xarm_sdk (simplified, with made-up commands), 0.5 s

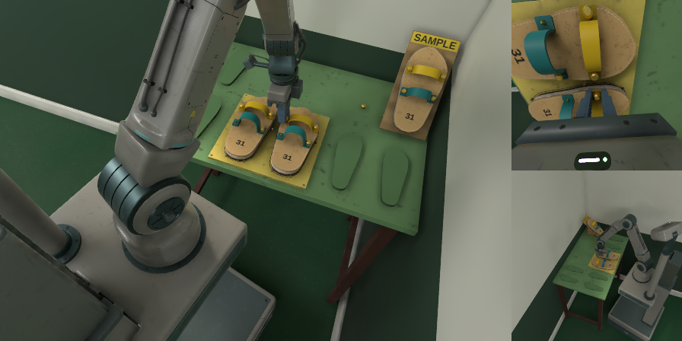R 495 -24 50, 3 -12 -99, 98 22 0, 17. Base. Camera -94 -294 700, 50 29 -82, 55 -84 3
arm.set_servo_cartesian([494.8, -23.9, 50.0, 179.8, 7.0, 102.7])
arm.set_gripper_position(131)
base.move(0.0, 0.0, 0.0)

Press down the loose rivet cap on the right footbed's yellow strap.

arm.set_servo_cartesian([494.9, -25.7, 61.3, 180.2, 0.0, 102.8])
